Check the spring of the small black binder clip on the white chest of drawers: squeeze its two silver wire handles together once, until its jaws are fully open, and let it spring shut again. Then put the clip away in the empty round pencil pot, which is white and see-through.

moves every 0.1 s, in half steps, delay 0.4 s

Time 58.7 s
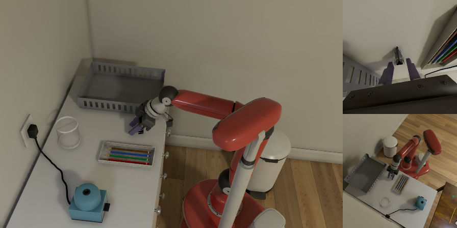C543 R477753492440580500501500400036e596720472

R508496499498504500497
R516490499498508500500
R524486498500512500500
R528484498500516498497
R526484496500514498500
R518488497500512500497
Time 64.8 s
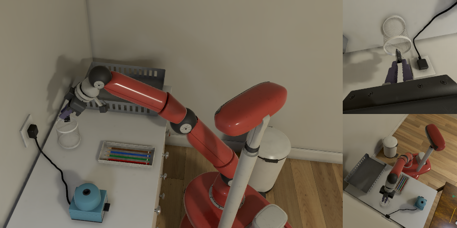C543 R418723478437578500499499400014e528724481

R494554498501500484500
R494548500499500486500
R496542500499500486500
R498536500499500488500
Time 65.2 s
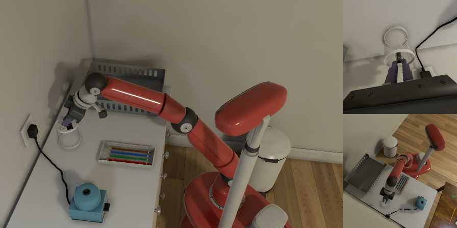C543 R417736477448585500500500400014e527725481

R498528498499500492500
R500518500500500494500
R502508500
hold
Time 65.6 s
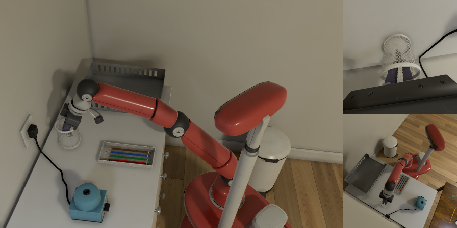C543 R416745477456590500500500400014e520732480

hold
hold
hold
hold
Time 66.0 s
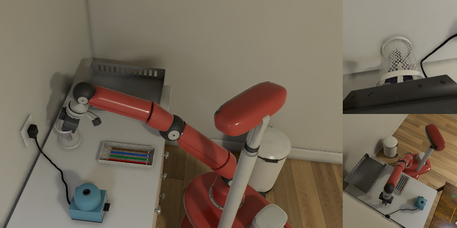C543 R415747477458591500500500400014e518734480

R506498500
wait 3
R504500500500500500506
hold
hold
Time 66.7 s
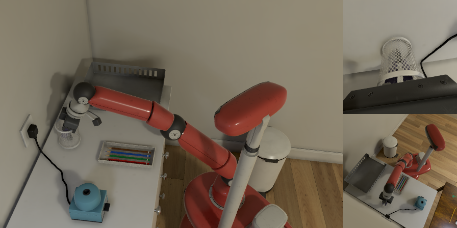C543 R416747477458591500500500400014e518733480

hold
R504494500500500502500
R506484500502500504500
R508468501503500508500
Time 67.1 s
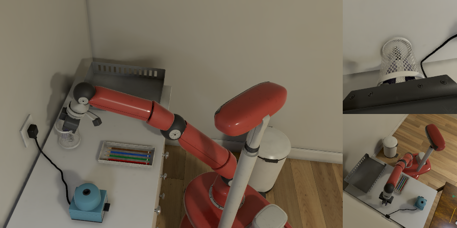C543 R416747477458591500500500400020e519733480

R512448501501500514500
R516430501499500520500
R516410499500500526500
R516402499500500528540
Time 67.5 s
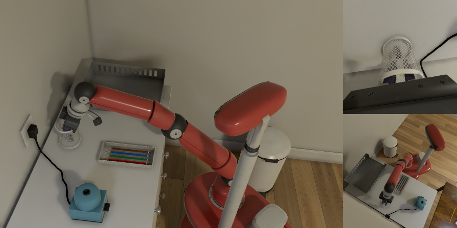C543 R416743477454589501500501400020e520732480

R536414500501500522540
R560434500501500514540
R568456499501500508536
R556476500
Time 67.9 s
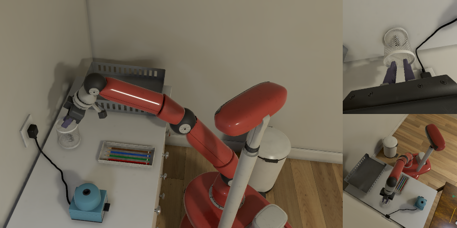C543 R419727477441581500500500400020e529724481

R532492498
hold
hold
hold
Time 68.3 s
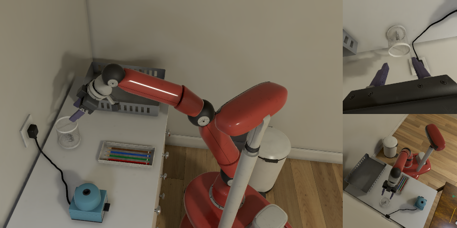C543 R431717477435576501499501400070e546713481

hold
hold
hold
hold
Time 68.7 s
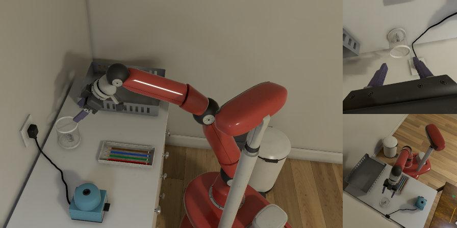C543 R432717477436576501500501400070e547712481

hold
hold
hold
hold
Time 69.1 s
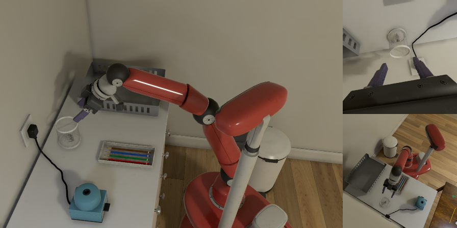C543 R432717477436577501500501400070e547712481

hold
hold
hold
hold
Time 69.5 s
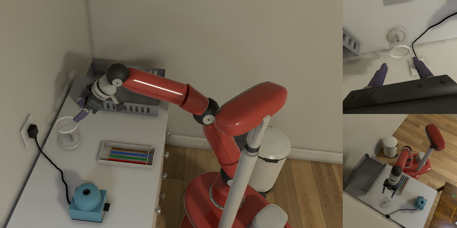C543 R432717477436577501500501400070e547712481

done
